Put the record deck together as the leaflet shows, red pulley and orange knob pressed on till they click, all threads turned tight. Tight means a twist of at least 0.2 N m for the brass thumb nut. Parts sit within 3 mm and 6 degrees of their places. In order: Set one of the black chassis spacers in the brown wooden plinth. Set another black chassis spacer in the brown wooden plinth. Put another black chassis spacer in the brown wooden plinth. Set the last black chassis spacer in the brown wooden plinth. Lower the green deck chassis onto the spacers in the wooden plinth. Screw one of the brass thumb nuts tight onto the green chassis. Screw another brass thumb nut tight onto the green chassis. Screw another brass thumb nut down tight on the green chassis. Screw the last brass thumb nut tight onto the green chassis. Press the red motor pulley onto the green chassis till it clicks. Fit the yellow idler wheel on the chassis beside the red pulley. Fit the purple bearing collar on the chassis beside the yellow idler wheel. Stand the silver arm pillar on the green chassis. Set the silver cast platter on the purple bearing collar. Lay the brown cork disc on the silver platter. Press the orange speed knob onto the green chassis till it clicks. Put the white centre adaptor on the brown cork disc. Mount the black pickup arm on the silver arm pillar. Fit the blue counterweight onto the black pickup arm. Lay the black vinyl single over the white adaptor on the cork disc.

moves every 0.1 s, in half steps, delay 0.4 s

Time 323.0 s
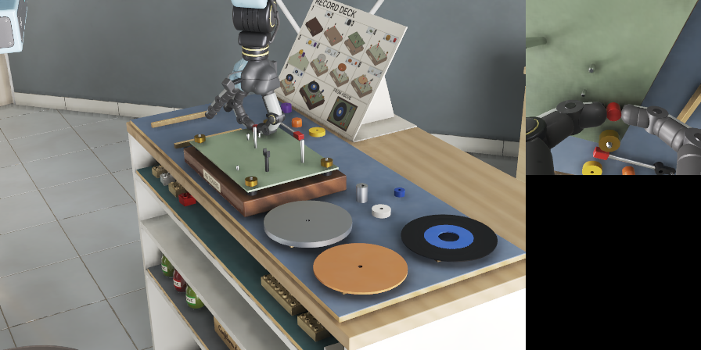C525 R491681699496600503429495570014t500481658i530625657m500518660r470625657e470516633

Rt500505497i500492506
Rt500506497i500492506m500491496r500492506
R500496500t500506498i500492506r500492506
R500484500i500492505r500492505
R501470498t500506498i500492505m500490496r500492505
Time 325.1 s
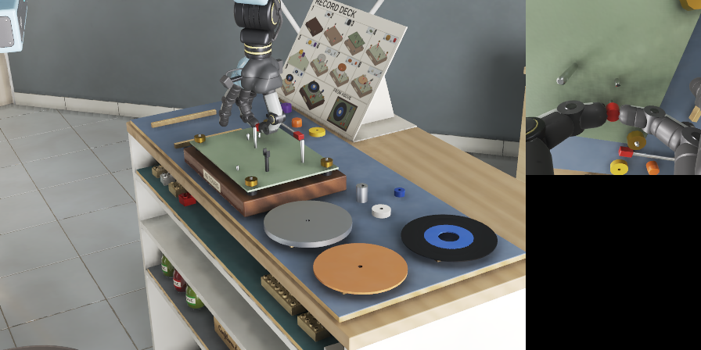C525 R493676690497600504439494579011t500482657i530595676m500515659r470595676e468511626

R500510500
R500510500
R500512500
R500512500
R500510500
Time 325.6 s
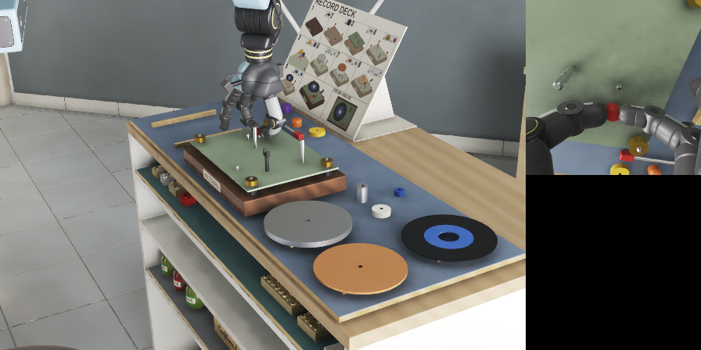C525 R493679689497600504439494579011t500482657i530595676m500515659r470595676e468513627

R500498500
hold
hold
hold
hold
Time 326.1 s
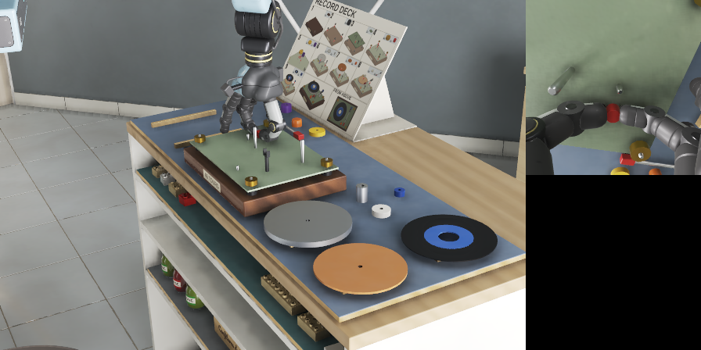C525 R493681689497600504439495579010t500482656i530595676m500515659r470595676e469515628

hold
Rt500503499m500494498
Rt500501500m500499500
Rt500499500m500501500
hold
Rt500499500
Rt500498500m500501500
Rt500495500m500504500
Rt500495500m500505500
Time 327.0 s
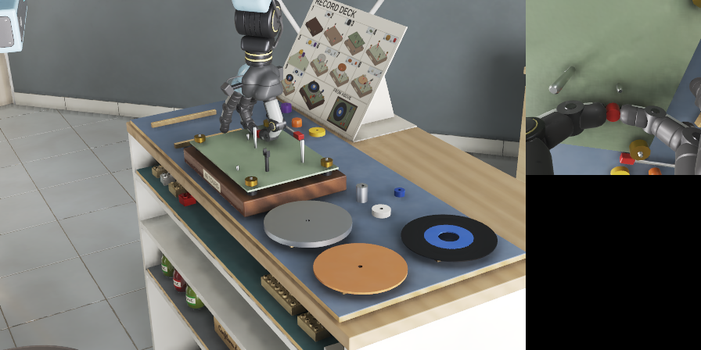C525 R493681689497600504439494579013t500481657i530595676m500517660r470595676e469514627

Rt500497500i500507497r500507497
Ri500508496m500501500r500508496
hold
Ri500511493r500511493
R498494499t500500501i500513492r500513492
R498486499
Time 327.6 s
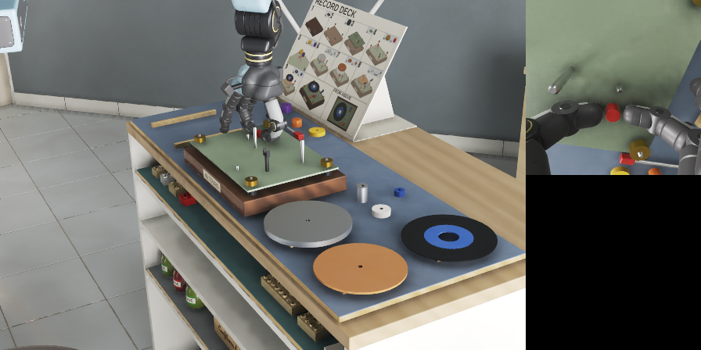C525 R493681690497600504439494579021t500476657i530595676m500521660r470595676e469514627

R500480500t500503501i500515489m500497500r500515489
R500480500t500505500m500495500
R500484500t500505500m500495500
Rt500504500m500495500
Rt500503500m500495500
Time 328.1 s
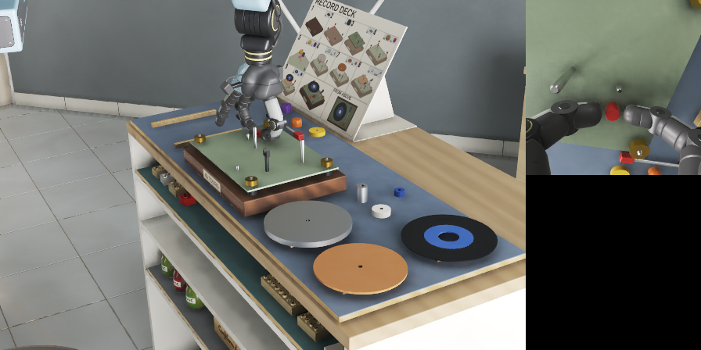C525 R493679689497600504439494579023t500476657i530613666m500521660r470613666e468513627

R499500502t500503500m500495500
Rt500504500m500495500
Rt500504500m500495500
R500502500t500504500m500495500
R500508500t500505500
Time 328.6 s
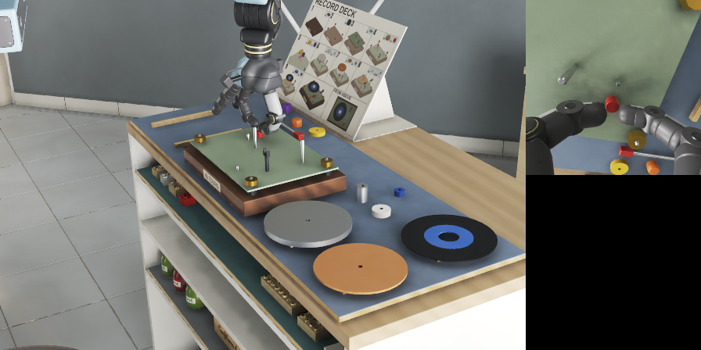C525 R493676689497600504439494579010t500481658i530624657m500514660r470624657e467511626

R500512500t500505500
R500516500t500505500
R499520502t500500499m500498499
R497524500t500501498i500497503m500494497r500497503
R499524502t500504498i500493506m500489495r500493506
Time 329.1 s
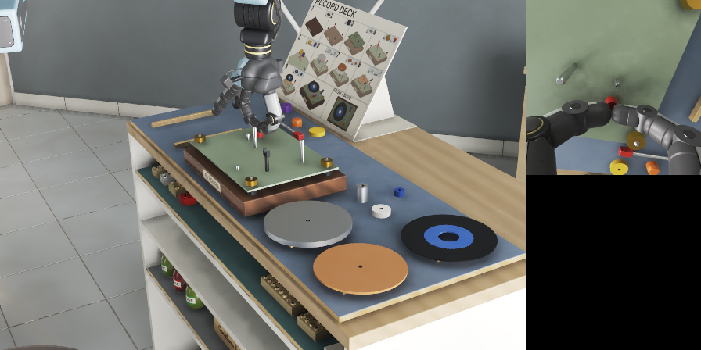C525 R493677690497600504439494579000t500486658i530624657m500508660r470624657e468511627

Rt500506498m500488495
Ri500492506r500492506
Ri500492506m500490497r500492506
Ri500492506r500492506
R497512500t500504500i500496503m500491498r500496503
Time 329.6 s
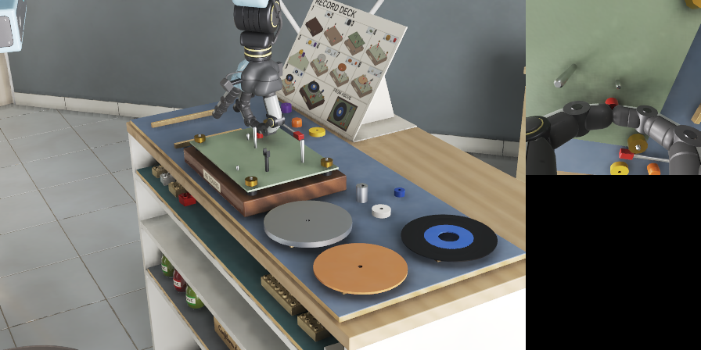C525 R493678690497600504439495579000t500488655i530622660m500507657r470622660e468512628

R497494500t500500501i500504497m500498500r500504497
R499476502499502502500t500497502i500510492m500505502r500511492
R502456504500510500500t500492502i500511491m500512502r500511491
R509454509500526500500t500489502i500510492m500514501r500509492e486466500
R514474518500546500500t500487502m500514501e493478520
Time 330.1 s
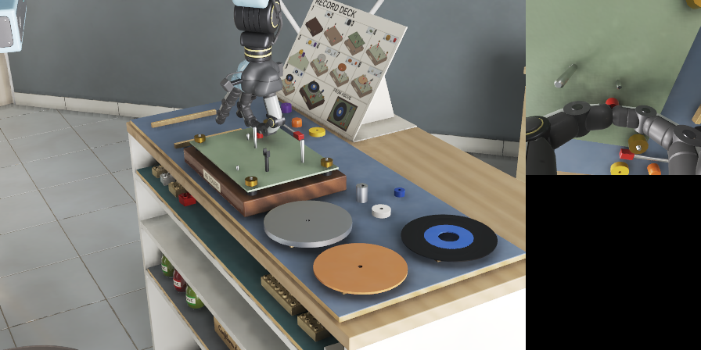C525 R493678690497600504439495579000t500488655i530611668m500506657r470611668e468512627

R524494525497566500500t500487502m500513501e499486543
R528500530497584500500t500488500m500512500
R531500532498594499500t500489501m500510500
R533498533498598499500
R535498534498598499500t500496500
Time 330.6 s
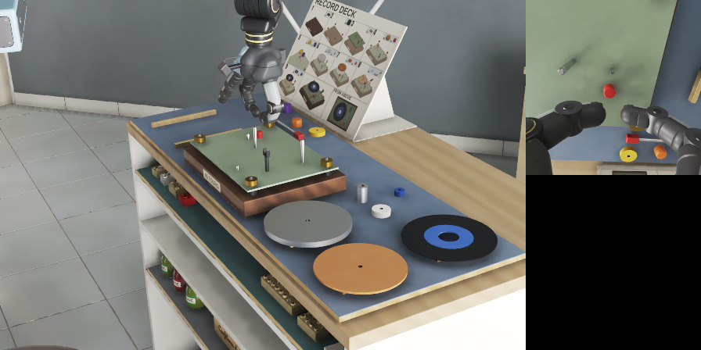C525 R495670691498600505455495589019t500478658i530624657m500520660r470623658e465506628

R535498534500598500500e494494571
R533500533500598500500e493500569
R534500531500596500500e492502570
R533500533497596500500e491504572
R532498535497598500500
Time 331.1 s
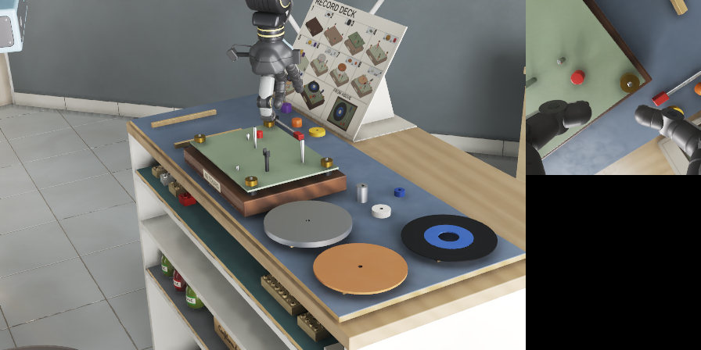C525 R503670700501600503536497593046t500464659i530625657m500534660r470624657e464502647

R532500535500598500500
R535500534500596500500
R534500531500596500500
R533498533500598500500
R533498533500598500500e490520556
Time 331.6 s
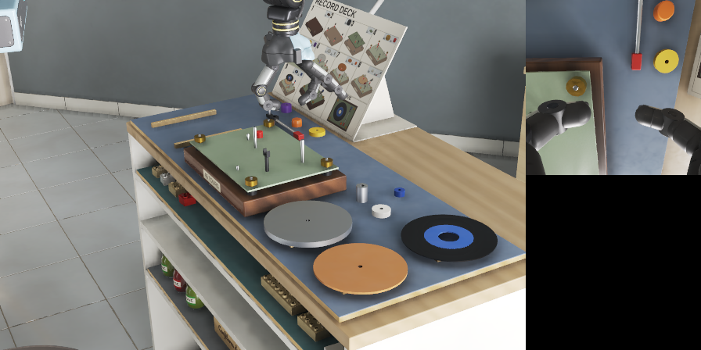C525 R512670708501600500595499530047t500464658i530625657m500534660r470624657e463503665

R535500534500596500500e490522552
R534512531501594498500
R532528530501590498500
R526552526501578498500
R521574519501558498500
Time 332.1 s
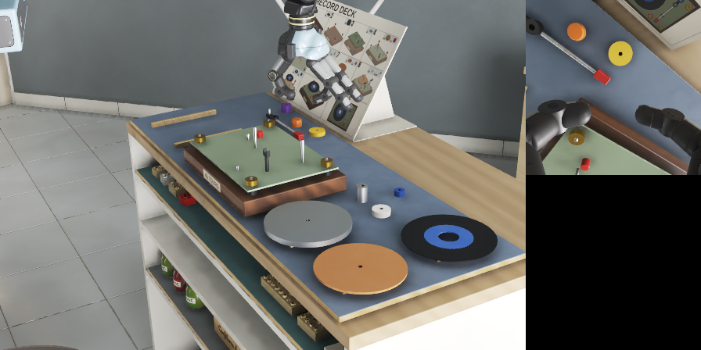C525 R520670717500600499583500445047t500464658i530625657m500534660r470624657e460507682

R514576512501536498500
R507558505501516498500
R502534501
hold
hold
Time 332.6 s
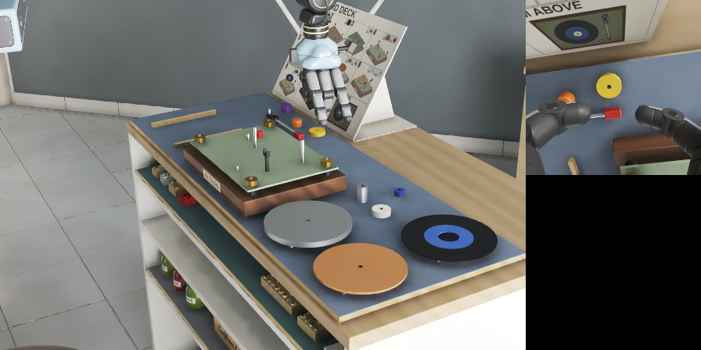C525 R528680725499600500524500403047t500464658i530625657m500534660r470624657e460521695

R500500500500500500500
hold
hold
hold
R496504499
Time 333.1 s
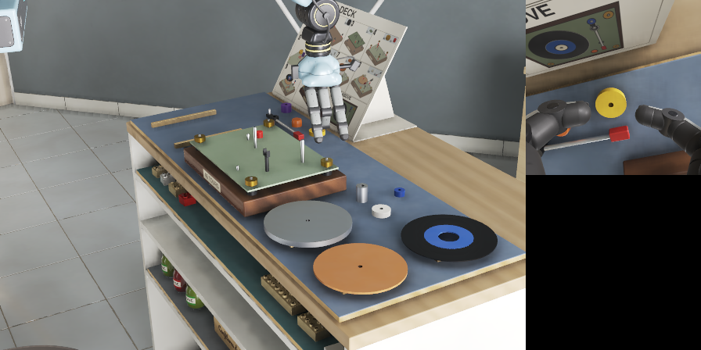C525 R528689725500600500517500401047t500464658i530625657m500534660r470624657e461528697

R494512501500498500500
R494524501
R497530500
R497526500
R500516500t500501500m500498500
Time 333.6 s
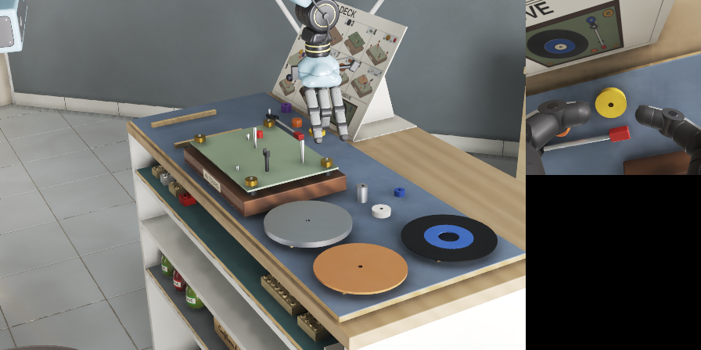C525 R528689725500600500517500401047t500464658i530625657m500534660r470624657e461529697

R500510500t500504500m500495500
R500508500m500495500
Rm500495500
Rt500505500m500495500
Rt500506500m500495500
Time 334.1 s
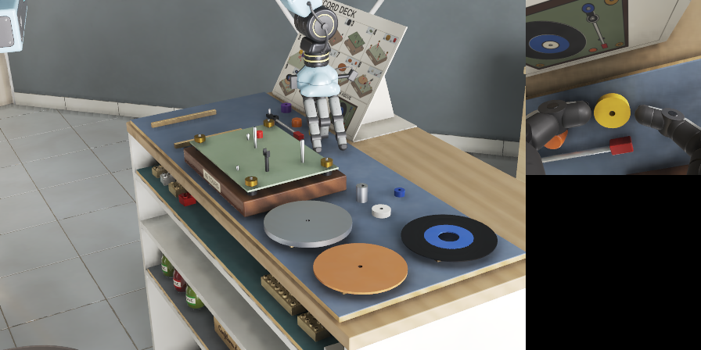C525 R527695726500600500518500402046t500464658i530625657m500533660r470624657e462533697

R498502499m500495500
R498488496m500495500
R498468496499498502500t500500499m500498499r500500501
R495434497500490500500t500502498i500497503m500494497r500496504
R490408493500478500500t500504497i500492507m500491495r500493506e487418476
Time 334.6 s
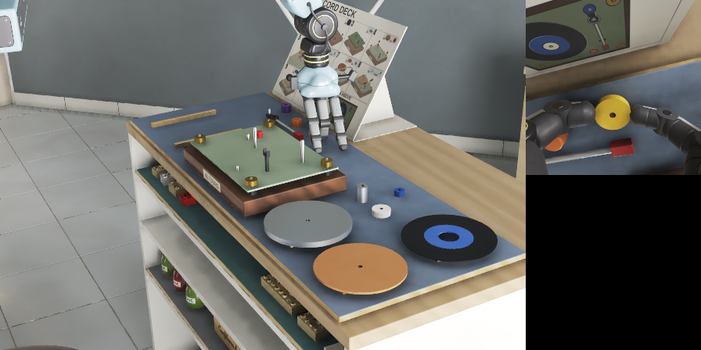C525 R527695726500600500518500402035t500469658i530625657m500528660r470624657e462534697

R483400486500460500500i500491508r500493506e485406462
R477412477499440502500t500506498i500491507m500491497r500492506e490416451
R471442472499422502500i500491506r500492506
R467470467499412502500i500492505r500492506
R464490465499408502500i500492505r500492505
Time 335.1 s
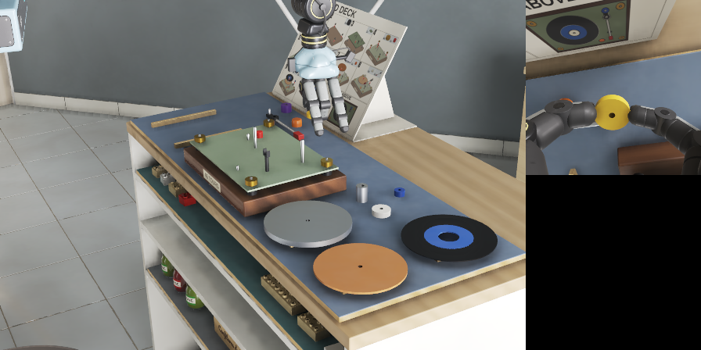C525 R526681725500600500528500404032t500470657i530620661m500525659r470620661e460523695

R465498466500408503500i500492505r500492505
R464500467500408503500i500492505r500493504
R463502466499408502500i500494503r500493504
R464500467500406500500e509488438
R464500467500408503500
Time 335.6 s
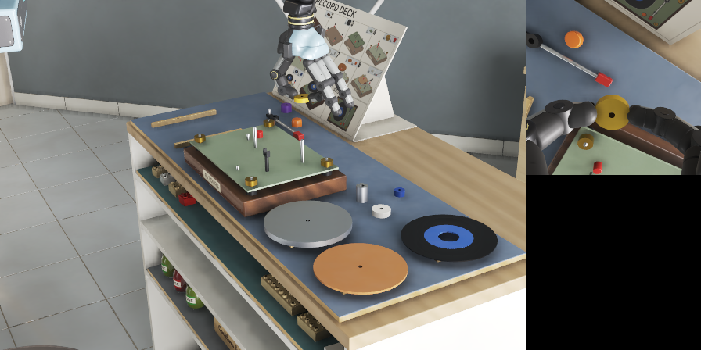C525 R518670717500600500586500449032t500470658i530607670m500525659r470608670e459506682

R465500466500408503500i500497501r500497501
R465500466499408502500
R463500466500408500500i500496502r500497501
R464500467502408501500r500497501
R465500466500408503500e508498437
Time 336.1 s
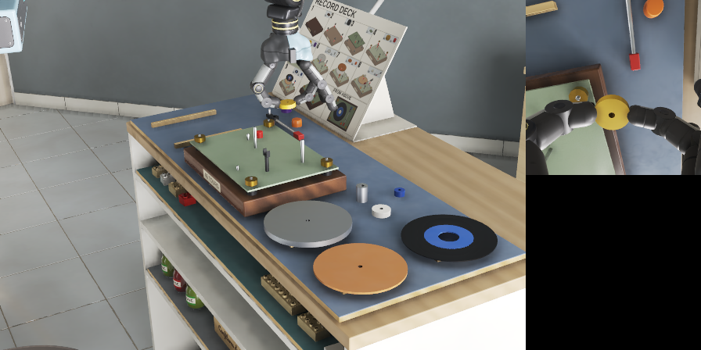C525 R509670708500600500595500531032t500470658i530599674m500525659r470600674e462503666

R465500466499408502500e507500439
R464500467500408500500e504500442
R464500467500408500500e502500442
R464500467500408500500
R464502467499408502500
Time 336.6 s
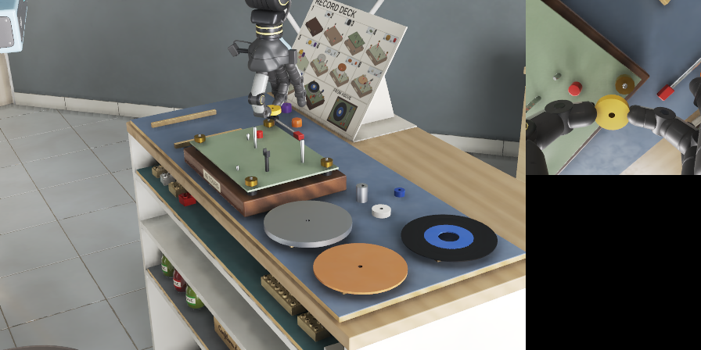C525 R500670699499600500540500592032t500470658i530595677m500525659r470595676e463501652

R466500469499412502500
R469502471502420501500
R476512475502438501500
R482522485500456500500e508520479
R490530493500476500500e512524494
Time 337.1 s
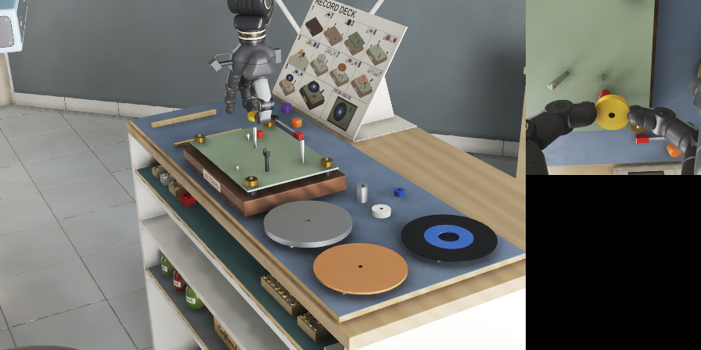C525 R491670691500600499458500591032t500470658i530595677m500525659r470595676e464501638

R497530498
R500518497
R500506500500500500500
hold
hold
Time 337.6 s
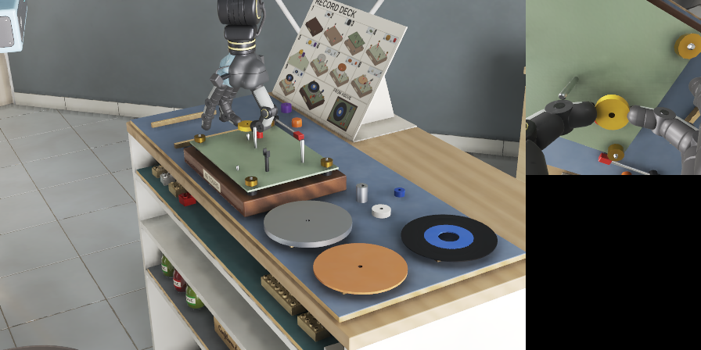C525 R486675686499600500424499565032t500470658i530595677m500525659r470595676e465504630

R500500500
R501500498
R502502497
R504502498
R503502500
R500506500
R500510500
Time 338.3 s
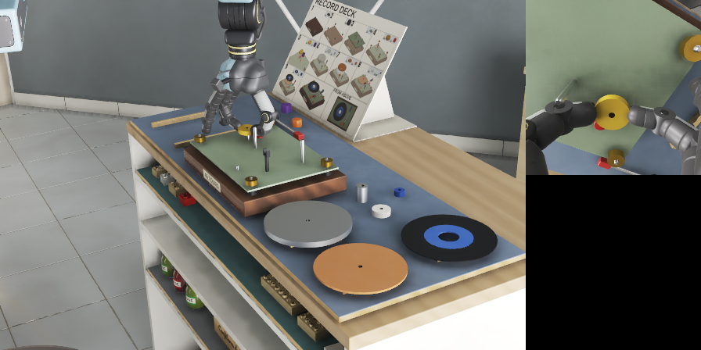C525 R486676686499600500424499564032t500470658i530595677m500525659r470595676e466506631

R500512500
R500510500
R498510499
R500510500
R500512500
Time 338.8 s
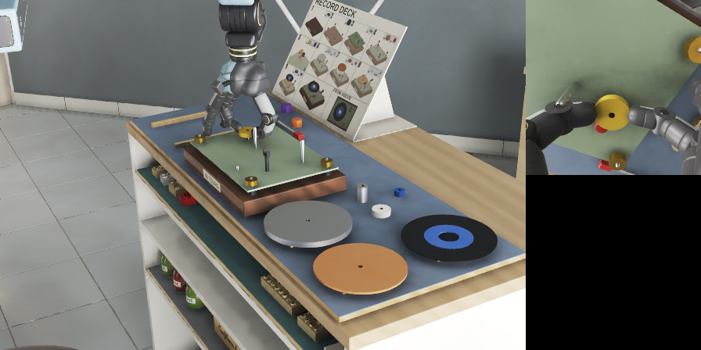C525 R486678686499600500424499565032t500470658i530595677m500525659r470595676e466507631

R500512500
R498512499498500499500
R500500500500500500500
hold
hold
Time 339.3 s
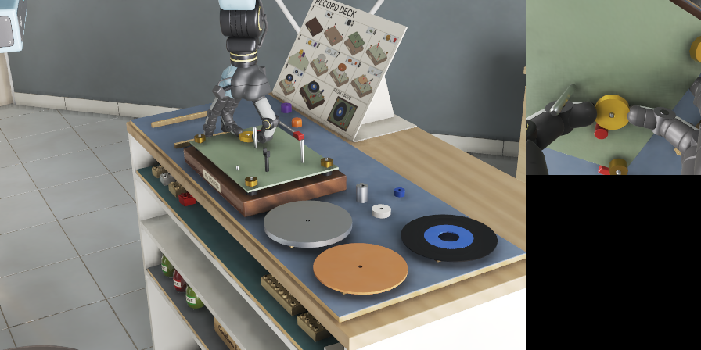C525 R487681686499600500424499565032t500470658i530595677m500525659r470595676e467509632

hold
hold
hold
R498500499t500504498m500494498
Rt500501500m500498500
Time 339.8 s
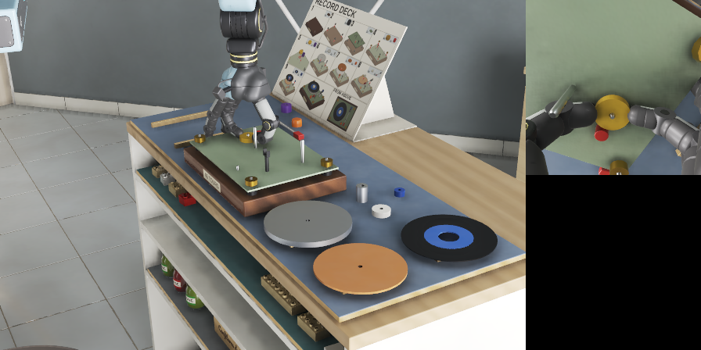C525 R487681686500600500424500565032t500471657i530595676m500525659r470595676e468509633

Rt500499500i500499500m500501500
Ri500501500
R500500500t500499500i500501500
Rt500499500m500501500
Rt500496500i500499500m500503500
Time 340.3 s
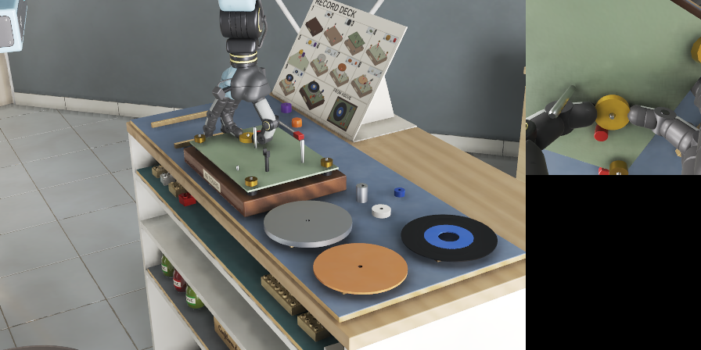C525 R487681686500600500424500565033t500470657i530595676m500526660r470595676e468509633

Rt500493501i500510494m500507500r500511494
Rt500494500i500516491m500507500r500517491
Rt500497500i500517490r500517490
Ri500516489r500515490
Ri500513490r500513490
R500496500i500509492m500500501r500510492
R500480500r500506495
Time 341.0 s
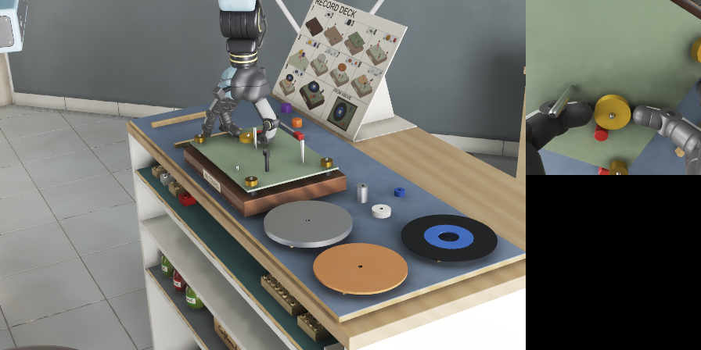C525 R487681686499600500424499565045t500464658i530605671m500533660r470604671e468509633

R500464503i500503498
R504454518
R512458538t500502501m500498500
R521474574500500503500t500505501m500495500
R530492602502500504500t500504500e520538531
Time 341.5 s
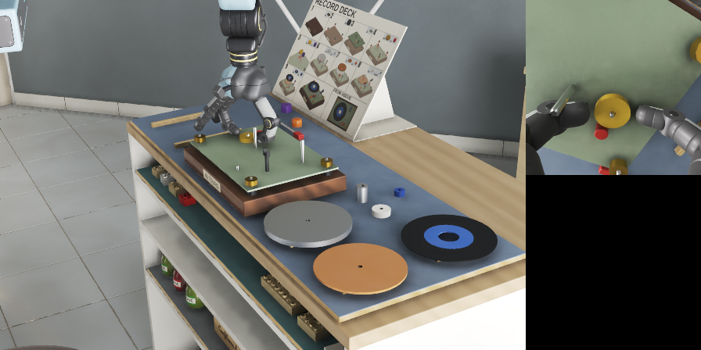C525 R487679686499600500424499565049t500463657i530623658m500535660r470623658e467508632

R536500629504500505500
R542502642507500505500t500503499m500498499
R543500648507500505500t500501500m500499500
R543500648507500505500t500501500e522570569
R543500648505500503500e517572576
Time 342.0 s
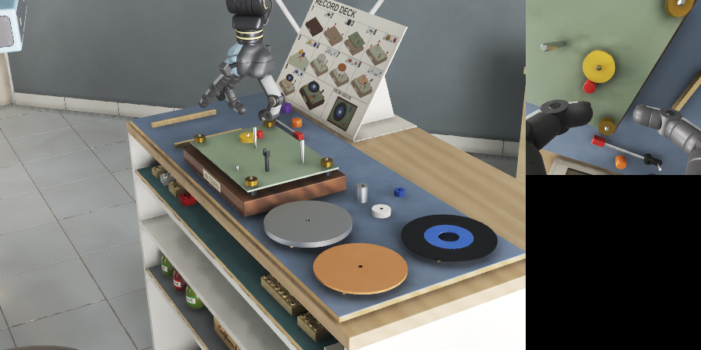C525 R490671700498600501424498565041t500466658i530625657m500531660r470624657e467507635

R542504645505500503500
R539516638505500503500
R535532623505500503500
R529558594504500501500
R519570563506500499500
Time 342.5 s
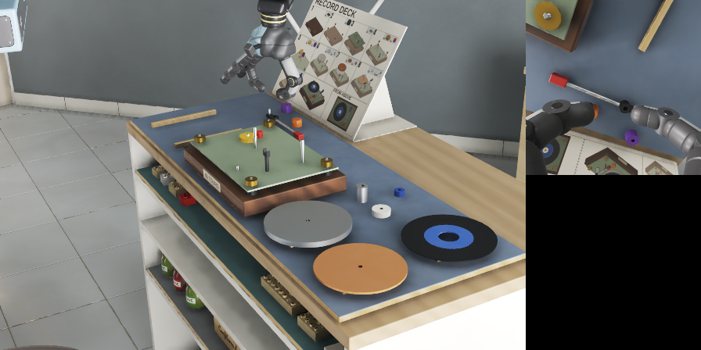C525 R501671738492600505424491564038t500468658i530625657m500529660r470624657e473525653

R510562531
R506540509
R503520500
hold
hold
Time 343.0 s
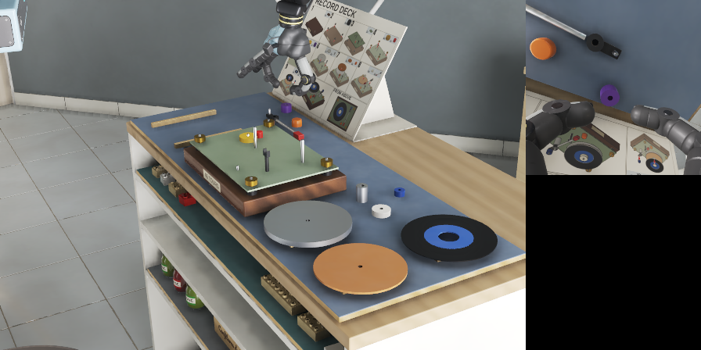C525 R509682766488599508425486564038t500468658i530625657m500529660r470624657e473548674

hold
hold
hold
R500500497
hold
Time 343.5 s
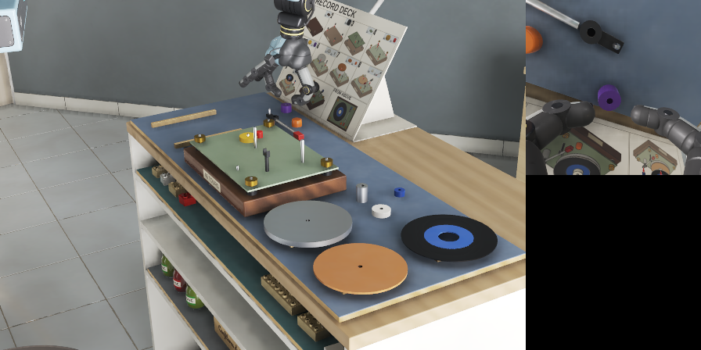C525 R509687767489599509425486564038t500468658i530625657m500529660r470624657e473552676

R501500498
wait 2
R498500499
R498506499e502510494
R497512498499500502500
R497524498
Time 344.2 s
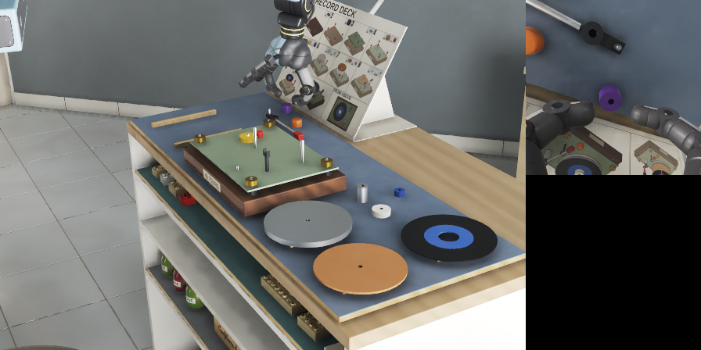C525 R510688767489599509425486564038t500468658i530625657m500529660r470624657e473552676

R498528499
R498526499
R500516500t500502500m500498500
R500512500t500505500m500495500
R500508500m500495500
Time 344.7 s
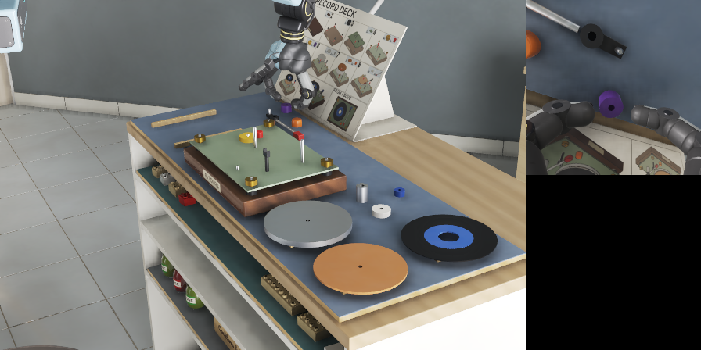C525 R509691767488599509425486564038t500468658i530625657m500529660r470624657e474554676

Rt500504500m500495500
Rm500495500
Rt500503500m500495500
R496500502t500503501m500495500
R496488502t500499500m500499499
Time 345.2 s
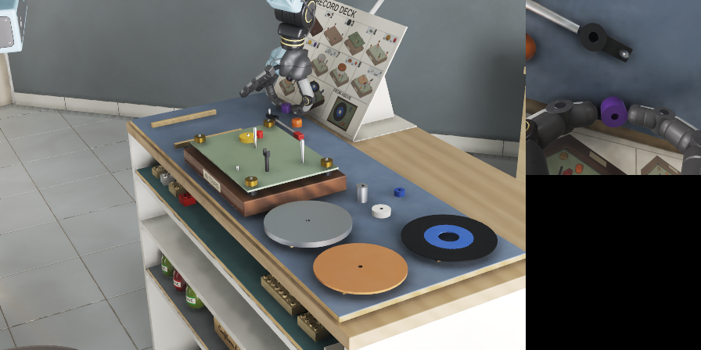C525 R509694766489599509425486564030t500471657i530625657m500525660r470624657e473558677

R496468499t500502499i500497503m500496497r500497502
R496436485t500504497i500493506m500492495r500493506
R494408467500498500500t500506497i500493506m500492496r500492506
R489394436500496500500t500507497i500492506m500491497r500492506e507404424
R481392408499494502500t500506498i500492506r500492506e503396402
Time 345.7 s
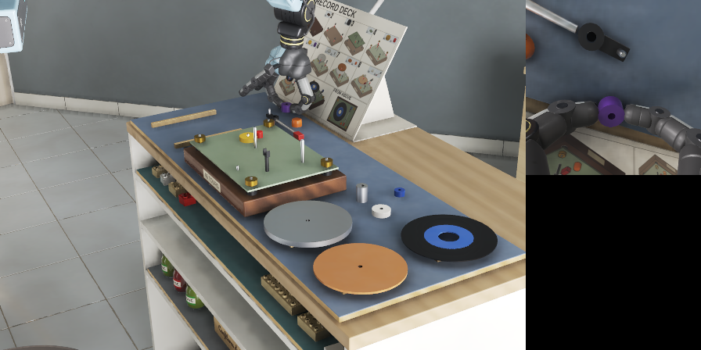C525 R509693767489599509425486564025t500472658i530624657m500521660r470624657e473557677

R476406378499492502500i500492506r500492505
R473424361499492502500t500506498i500492505r500492505
R471454354499490504500i500492505r500492505
R471478354499490504500i500494504r500492505e486450382
R471496354498490503500i500493504r500492504e483464385
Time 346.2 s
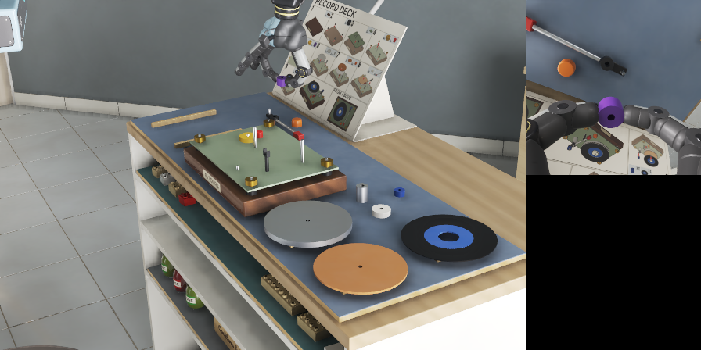C525 R506669752489599508423486562022t500474657i530613666m500519659r470612666e474535662

R471500354499490502500i500496502r500491504
R470500356499492502500
R470500356499492502500i500498501r500496502
R471502364499492502500i500497501e467478401
R475504377499492502500
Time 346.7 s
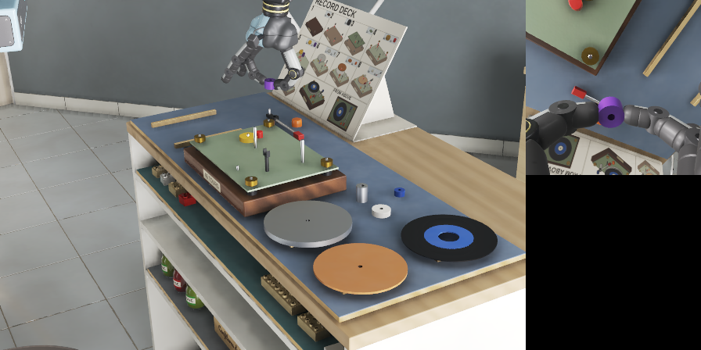C525 R500660719488599508418486556022t500474657i530603673m500519659r470601673e470516632

R481516406499494502500i500497501
R487530435499494502500i500496501
R493536468
R498530486
R500518497
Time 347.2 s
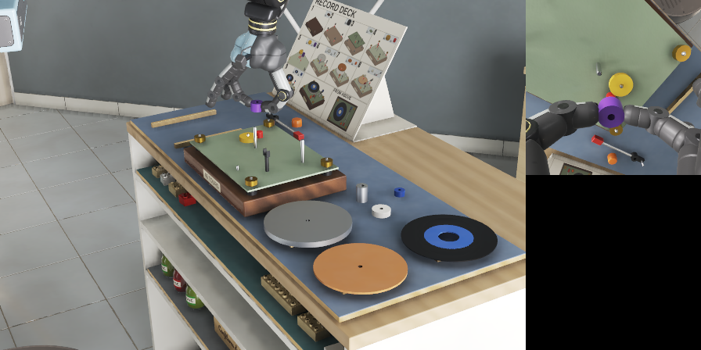C525 R492661680488599507414486549022t500474657i530598675m500519659r470594676e462509606

hold
hold
hold
R500502503
R502504504
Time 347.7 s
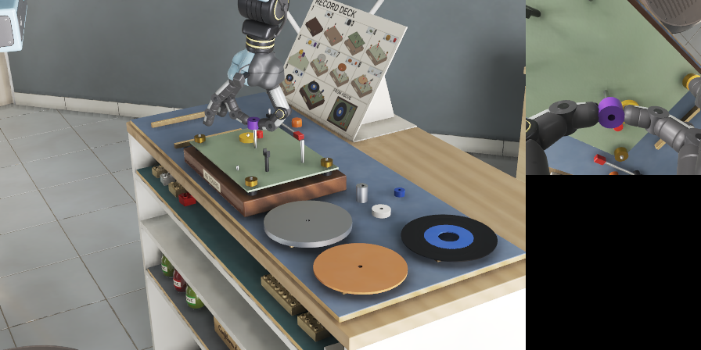C525 R490668674487599506413486547022t500474657i530594676m500519659r470594676e462512601

hold
R502506501
R502508501
R500508500
R500510500
R500512500
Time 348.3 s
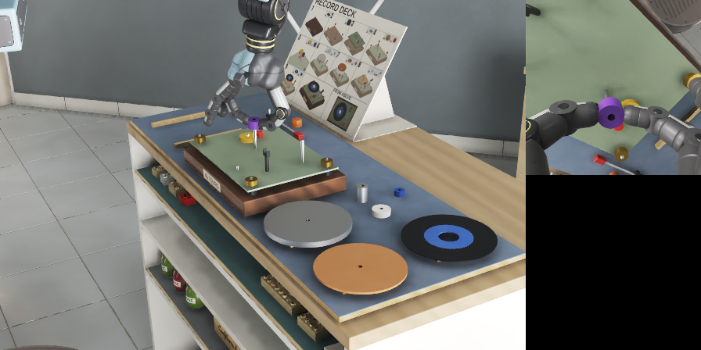C525 R491668674487599506413486547021t500474657i530594676m500519659r470594676e462512602

R500512500
R500512500
R500512500
R500512500
R500510500
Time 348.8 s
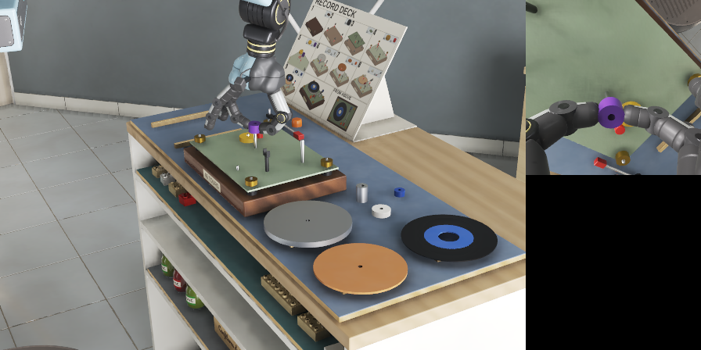C525 R491671674487599506413486547021t500474657i530594676m500519659r470594676e463514603

R498510499
R498512499e502512494
R500512500
R501512498
R500512500
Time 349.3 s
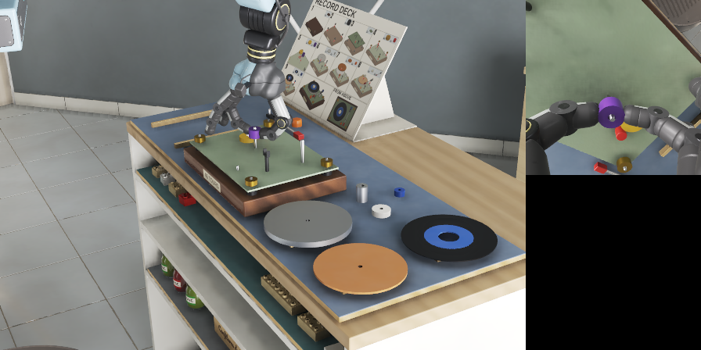C525 R491674675487599506413486547021t500475657i530594676m500519659r470594676e464516604

R500512500
R501512498
R498512499
R498512499
R501512498
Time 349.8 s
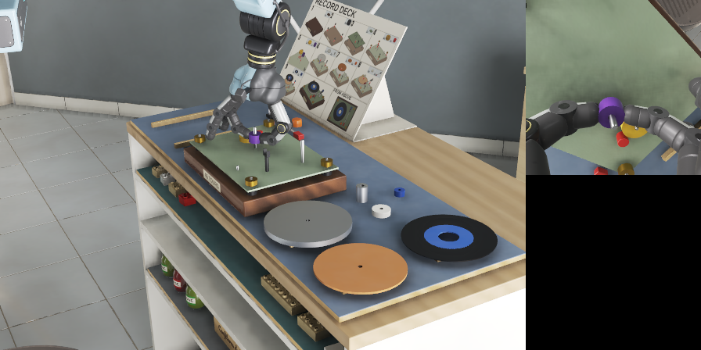C525 R491677674487599506413486547021t500475657i530594676m500519660r470594676e465519604

R500512500
R500510500
R500500500
hold
hold
